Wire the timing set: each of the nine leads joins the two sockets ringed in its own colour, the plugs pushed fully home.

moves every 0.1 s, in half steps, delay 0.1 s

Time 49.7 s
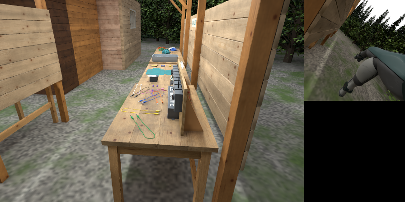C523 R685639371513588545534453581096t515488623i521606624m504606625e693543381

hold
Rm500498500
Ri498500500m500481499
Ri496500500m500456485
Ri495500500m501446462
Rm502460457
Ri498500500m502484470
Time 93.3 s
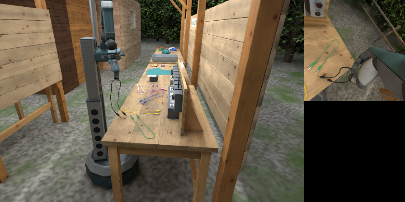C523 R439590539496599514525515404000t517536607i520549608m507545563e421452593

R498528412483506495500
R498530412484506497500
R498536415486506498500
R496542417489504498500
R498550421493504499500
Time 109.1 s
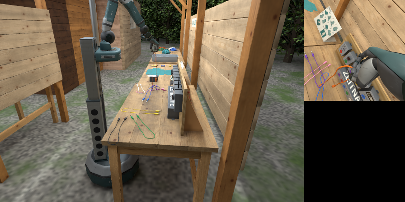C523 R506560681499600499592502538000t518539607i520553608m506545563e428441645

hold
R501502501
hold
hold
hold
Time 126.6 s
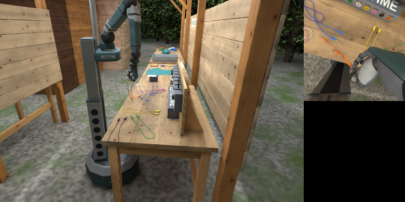C523 R451609612438566543554575463000t518539607i520553608m506545563e460465602

R503558428483532480500
R497562431483530483500
R492566434485528484500
R486568437487526488500
R485570439488524489500
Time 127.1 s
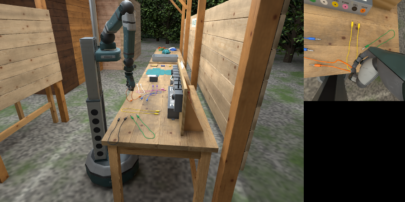C523 R450628593462579547550561438000t518539607i520553608m506545563e456479582

R481572443488522492500
R479570449487520491500
R478562456485516490500
R478554464484514491500
R477550469482514490500
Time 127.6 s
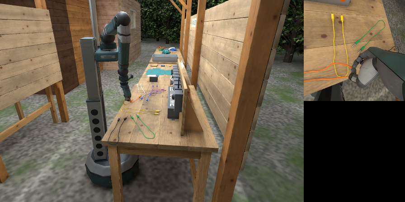C523 R446643582475586543544550425000t518539607i520553608m506545563e450496568

R477550472481514488500
R477550472480512490500
R479550473480512490500
R479552473475512489500
R479552476469510486500
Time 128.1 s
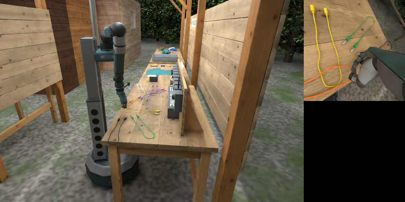C523 R441658574489596527537529412000t518539607i520553608m506545563e443513560

R480552480467508486500
R482550481467508486500
R488540492474504490500
R497522513486500495500
R501508523494496498500t501510494i501491494m500500501
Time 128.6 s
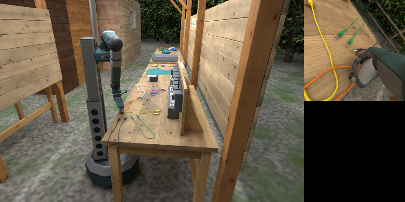C523 R438667571497600507535508407000t518539607i520553608m506545563e439532558

Rt500501497i499501498m500499505
Rt500491500i498511499m500499509
Rt500486501i498515500m500499506
Rt500486502i498514501
Rt500493501i499506501m500500502
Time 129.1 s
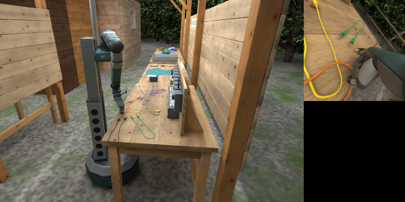C523 R439667573498600506537507407015t517526607i517568608m506543571e440534559

Rt500499499m500500504
hold
hold
hold
R502482507
R502464513500498500500
